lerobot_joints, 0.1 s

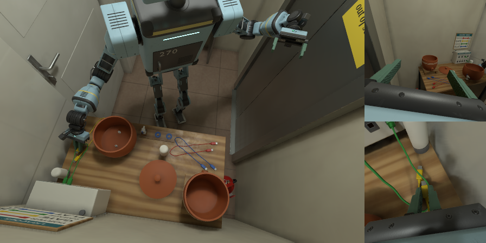R joints -2 25 40 96 -155 61 7, 320 -666 36, 47 -38 -80, -62 -78 0, 15. L joints -1 48 60 121 122 -70 135, 342 434 484, 72 -69 -7, -69 -70 -19, 110. Torso joints 491. Base. Camera 725 -266 1103, -32 19 -93, 34 94 7
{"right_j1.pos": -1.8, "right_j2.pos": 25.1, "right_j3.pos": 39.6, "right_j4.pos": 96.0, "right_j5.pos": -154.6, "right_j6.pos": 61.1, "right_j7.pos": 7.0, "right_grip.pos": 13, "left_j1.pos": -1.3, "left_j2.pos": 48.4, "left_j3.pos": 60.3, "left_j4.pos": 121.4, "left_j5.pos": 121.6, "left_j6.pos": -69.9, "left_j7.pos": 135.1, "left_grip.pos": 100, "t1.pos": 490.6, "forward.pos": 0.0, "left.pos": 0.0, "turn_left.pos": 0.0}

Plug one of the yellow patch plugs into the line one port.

{"right_j1.pos": -2.2, "right_j2.pos": 26.9, "right_j3.pos": 41.7, "right_j4.pos": 103.3, "right_j5.pos": -153.1, "right_j6.pos": 69.1, "right_j7.pos": 8.4, "right_grip.pos": 0, "left_j1.pos": -1.4, "left_j2.pos": 48.4, "left_j3.pos": 60.2, "left_j4.pos": 121.4, "left_j5.pos": 121.6, "left_j6.pos": -69.9, "left_j7.pos": 135.1, "left_grip.pos": 100, "t1.pos": 490.7, "forward.pos": -0.1, "left.pos": 0.1, "turn_left.pos": 0.0}
